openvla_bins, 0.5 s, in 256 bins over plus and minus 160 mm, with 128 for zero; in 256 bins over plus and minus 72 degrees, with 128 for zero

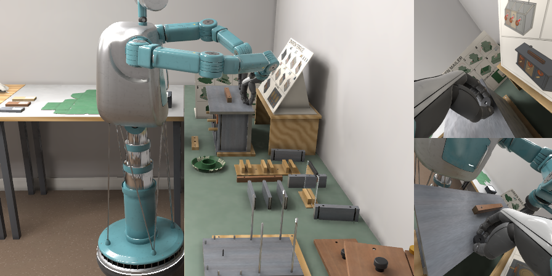R 185 -164 1992, -2 93 36, -52 -31 79, 19, tips 15 31 124, 24 65 125, 6 64 125. L 174 -254 2222, -1 93 37, 3 37 -93, 19, tips 16 -29 124, 24 -62 125, 7 -64 125. Base. Camera 788, 2 -93 -36

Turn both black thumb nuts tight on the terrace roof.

128 129 128 127 177 147 10 128 128 128 128 128 128 128 128 128 128 129 129 127 177 147 11 129 122 124 128 130 127 128 130 127 128 128 128
